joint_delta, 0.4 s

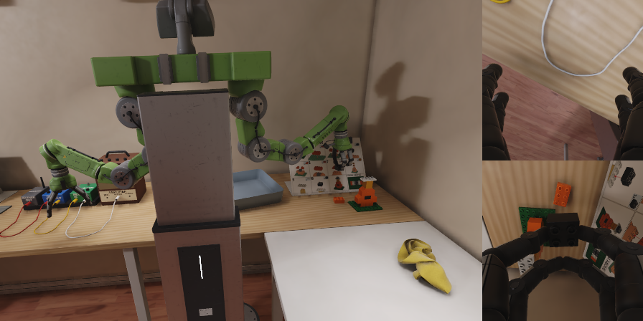R joints 67 8 54 58 121 143 48, 268 -675 198, 2 -17 -98, 99 12 0, 24, tips 18 -19 145, 18 21 146, -18 5 140, -18 -5 140. L joints 79 -21 66 69 66 -155 108, 155 567 135, 0 0 -100, 51 -86 0, 126, tips 18 74 147, 18 -74 147, -18 -74 147, -18 74 147. Torso joints 752. Base. Camera -912 -102 673, 94 -6 -33, -8 -100 -4

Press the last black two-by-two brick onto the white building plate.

R587734305391607351584485t500533482i499452469m500472480r500529480 L500500499501499501500500 B500500500
